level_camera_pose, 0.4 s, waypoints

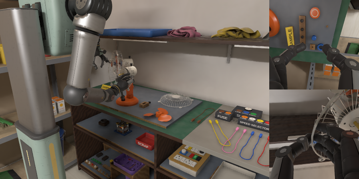R -33 349 1309, 55 -25 79, -81 7 59, 0, tips 0 -10 145, 23 12 144, 0 4 145, -23 7 144. L -280 322 1557, 6 100 6, -66 8 -75, 31, tips 0 25 145, 23 -100 132, 0 -24 146, -23 -103 129. Base. Camera 1369, -1 31 95, 100 2 0
R492587577555475579419507559000t500500500i500500500m500500500r500500500 L430581639506600506434508425031t500500500i500500500m500500500r500500500 B500500500

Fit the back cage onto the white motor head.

R492587578554474580418506557000t500536474i500483493m500482490r500476486 Li500497497m500499500
